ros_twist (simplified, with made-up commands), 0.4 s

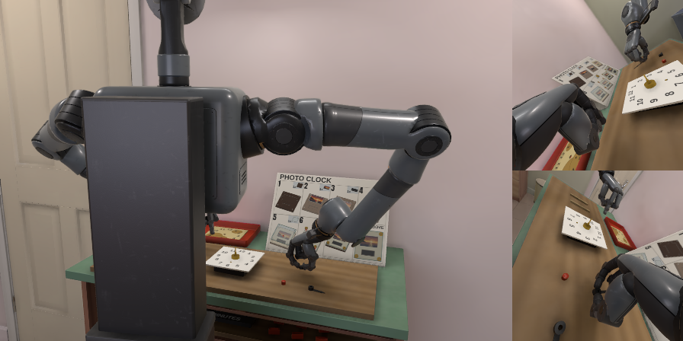R 362 -269 870, 0 0 -100, 70 71 0, 2, tips 16 32 108, 25 57 109, 6 44 65, -13 41 58. L 517 41 914, 13 -40 -91, -28 86 -42, 0, tips 23 -44 81, 24 -48 124, 6 -44 75, -13 -40 66. Base. Camera -789 -277 1406, 97 12 -21, 13 -99 1

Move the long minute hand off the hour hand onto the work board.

right_twist: {linear: {x: 0.081, y: 0.041, z: -0.048}, angular: {x: -0.02, y: 0.00, z: 0.00}}
right_gripper: {position: 0.000}
right_thumb: {thumb_x: 0.000, thumb_y: 0.000, thumb_z: 0.000}
right_index: {index_x: 0.000, index_y: -0.002, index_z: -0.001}
right_middle: {middle_x: 0.000, middle_y: 0.003, middle_z: -0.004}
right_ring: {ring_x: 0.000, ring_y: 0.000, ring_z: 0.000}
left_twist: {linear: {x: 0.000, y: 0.000, z: 0.000}, angular: {x: 0.00, y: 0.00, z: 0.00}}
left_gripper: {position: 0.000}
left_thumb: {thumb_x: 0.000, thumb_y: 0.000, thumb_z: 0.000}
left_index: {index_x: 0.000, index_y: 0.000, index_z: 0.000}
left_middle: {middle_x: 0.000, middle_y: 0.000, middle_z: 0.000}
left_ring: {ring_x: 0.000, ring_y: 0.000, ring_z: 0.000}
cmd_vel: {linear: {x: 0.000, y: 0.000}, angular: {z: 0.000}}
